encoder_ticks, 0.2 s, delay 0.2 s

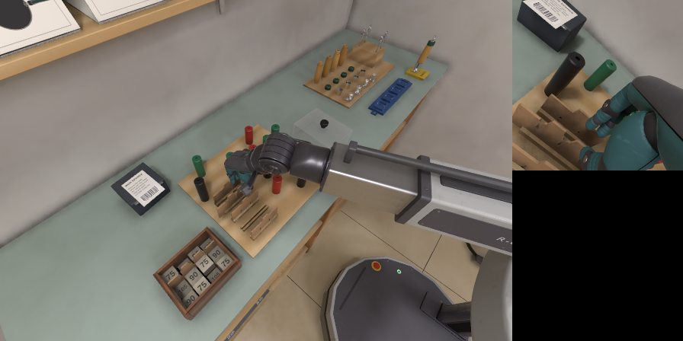R joints -21 89 127 -14 -54 24, 728 234 961, 0 0 -100, 100 3 0, 20, tips 15 31 122, 24 65 123, 7 65 122, -9 31 78, -18 32 70. Torso joints 676. Base. Camera 438 480 1538, 39 -43 -81, -74 -67 0
1812,3056,127,1886,1436,2320,20,15,31,122,24,65,123,7,65,122,-9,31,78,-18,32,70,676,0,0,2048

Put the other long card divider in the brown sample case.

1811,3046,126,1881,1445,2326,17,15,33,122,24,60,122,7,63,122,-9,31,78,-18,32,70,676,0,0,2048
